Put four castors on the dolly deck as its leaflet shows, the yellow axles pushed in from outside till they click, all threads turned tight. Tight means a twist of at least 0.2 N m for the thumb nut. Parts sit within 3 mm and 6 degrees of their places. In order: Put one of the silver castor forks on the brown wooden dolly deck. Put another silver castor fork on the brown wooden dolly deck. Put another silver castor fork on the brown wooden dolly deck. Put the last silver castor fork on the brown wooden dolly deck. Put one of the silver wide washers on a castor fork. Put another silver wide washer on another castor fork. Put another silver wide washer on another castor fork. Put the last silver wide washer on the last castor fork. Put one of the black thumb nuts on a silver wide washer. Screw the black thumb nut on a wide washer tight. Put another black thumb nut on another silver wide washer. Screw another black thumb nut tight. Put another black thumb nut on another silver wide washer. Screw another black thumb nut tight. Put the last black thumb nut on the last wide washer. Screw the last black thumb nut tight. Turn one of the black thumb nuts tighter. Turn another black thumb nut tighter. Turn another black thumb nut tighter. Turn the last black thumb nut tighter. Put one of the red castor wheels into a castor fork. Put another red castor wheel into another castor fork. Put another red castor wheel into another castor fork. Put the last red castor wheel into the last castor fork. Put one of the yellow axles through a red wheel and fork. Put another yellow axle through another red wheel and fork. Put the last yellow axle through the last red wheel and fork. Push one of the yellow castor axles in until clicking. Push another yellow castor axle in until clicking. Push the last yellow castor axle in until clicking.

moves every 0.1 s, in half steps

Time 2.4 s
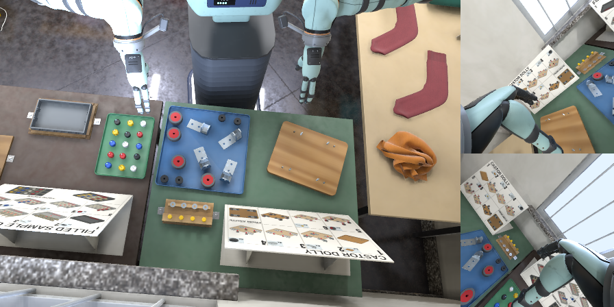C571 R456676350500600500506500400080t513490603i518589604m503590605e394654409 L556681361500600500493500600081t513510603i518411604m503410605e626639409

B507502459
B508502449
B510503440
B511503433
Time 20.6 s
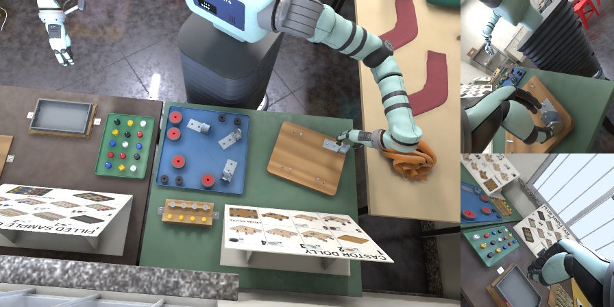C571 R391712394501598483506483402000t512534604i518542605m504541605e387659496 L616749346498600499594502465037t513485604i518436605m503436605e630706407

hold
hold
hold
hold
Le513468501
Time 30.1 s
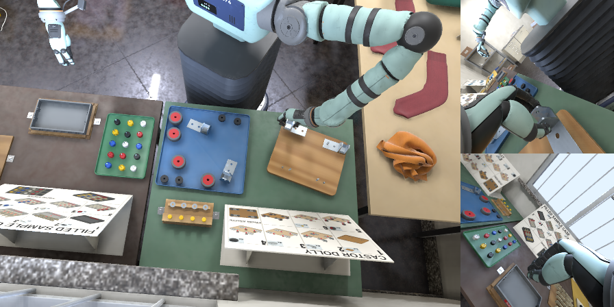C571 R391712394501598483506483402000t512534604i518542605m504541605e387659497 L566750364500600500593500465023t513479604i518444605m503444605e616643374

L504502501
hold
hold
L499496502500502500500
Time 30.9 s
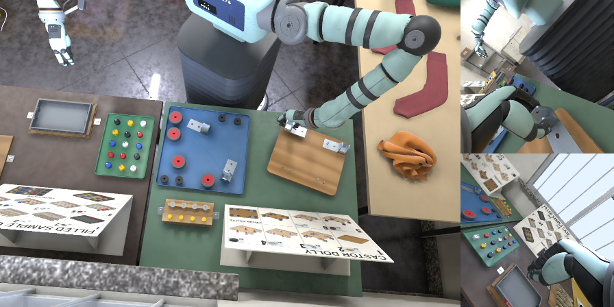C571 R391713394501598483506483402000t512534604i518542605m504541605e387659497 L566752364500600500593500463023t513479604i518444605m503444605e617645374

L502508501
L501504503
hold
hold
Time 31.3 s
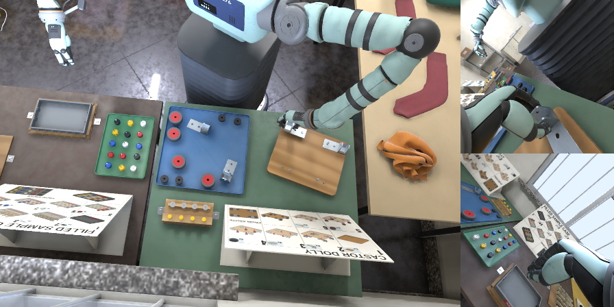C571 R391713394501598483506483402000t512534604i518542605m504541605e387659497 L567753364500600500593500463023t513479604i518444605m503444605e617646373

L499502502
L499506502
L502510501
L502510501
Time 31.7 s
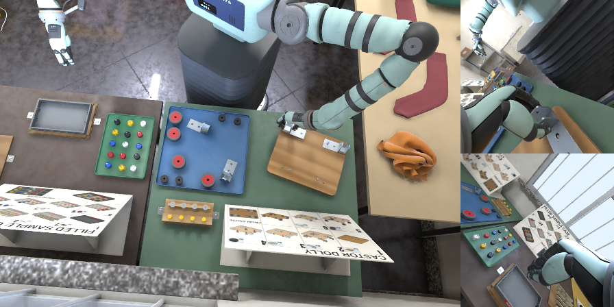C571 R391713394501598483506483402000t512534604i518542605m504541605e387659497 L566755364500600500593500463023t513479604i518444605m503444605e617648372

L501508503
L501506503t501488497i500507498m501505498
Lt500496499i500502499m500502499
Lt500501500i500499500m500499500
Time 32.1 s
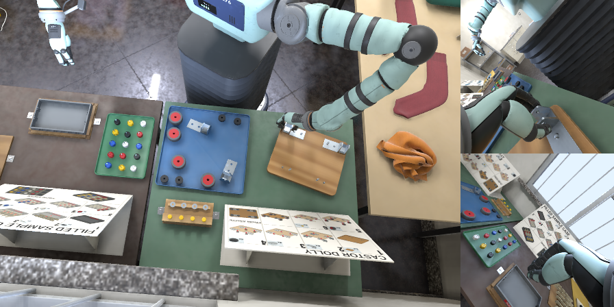C571 R391712394501598483506483402000t512534604i518542605m504541605e387659497 L566757364500600500593500463025t513480604i518443605m503443605e617649371

Lt500501500i500499500
Lt500502500i500498500m500498500
Lt500502500i500498500m500497500
Lt500505500i500494500m500493500
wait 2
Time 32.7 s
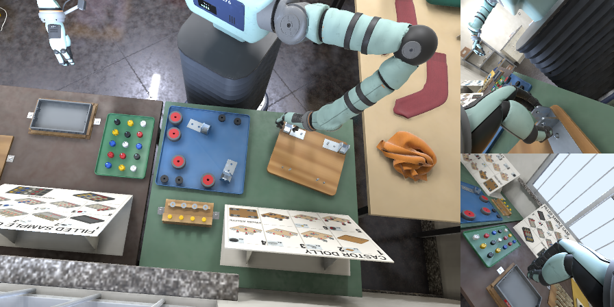C571 R391713394501598483506483402000t512534604i518542605m504541605e387659497 L566757364500600500593500463035t512485604i518438605m503437606e617649371

Li500498500
hold
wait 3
L502494501
L502482501
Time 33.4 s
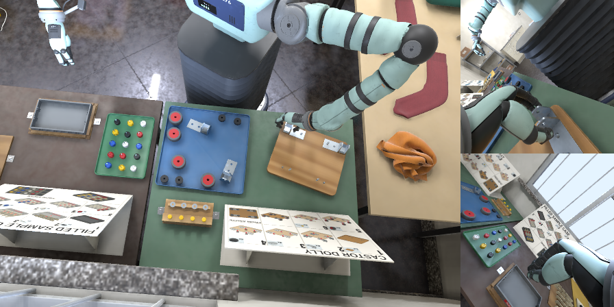C571 R391713394501598483506483402000t512534604i518542605m504541605e387659497 L567756364500600500593500463038t512486604i518436605m503435606e617649371

L499470502
L499466502
L501468503
L501480503e504492517
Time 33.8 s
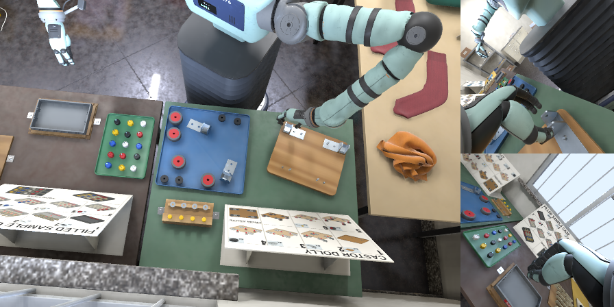C571 R391713394501598483506483402000t512534604i518542605m504541605e387659497 L567750364500600500593500463038t512486604i518436605m503435606e617644375

hold
hold
hold
hold
hold
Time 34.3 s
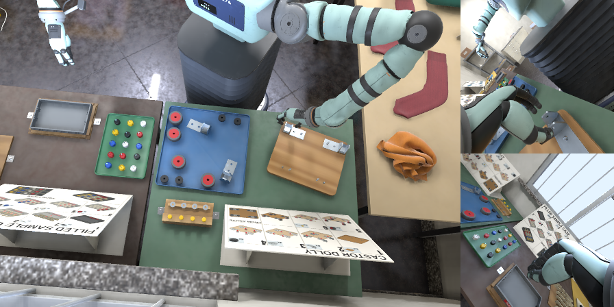C571 R391712394501598483506483402000t512534604i518542605m504541605e387659497 L566749364500600500593500463038t512486604i518436605m503435606e618644376

Le506506507
Le514514514
L502496501e517516517
Le515518517
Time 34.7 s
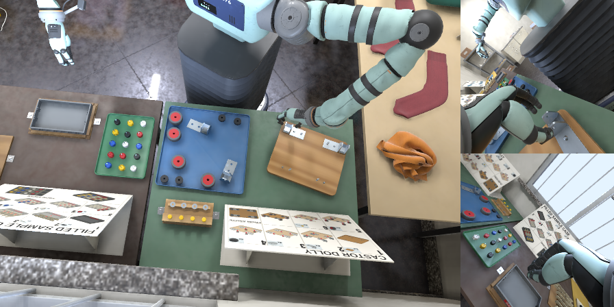C571 R391712394501598483506483402000t512534604i518542605m504541605e387659497 L567749364500600500593500463038t512486604i518436605m503435606e620646379

Le514520518
Le515524521
Le516526524
Le518530526
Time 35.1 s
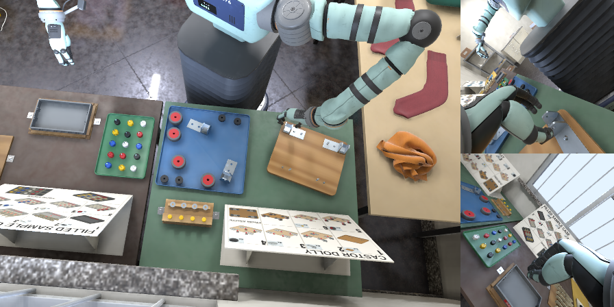C571 R391713394501598483506483402000t512534604i518542605m504541605e387659497 L567749364500600500593500463038t512486604i518436605m503435606e624651384

Le518534531
Le517540534
Le517548539
Le516556543
